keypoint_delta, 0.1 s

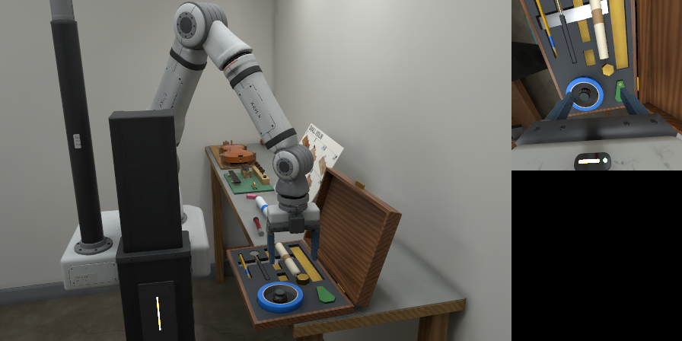R 79 476 896, 1 100 1, 99 -1 12, 87. Base. Camera 582, 0 29 96, 100 1 0

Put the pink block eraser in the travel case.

R455501524478498487519500511 B500500500
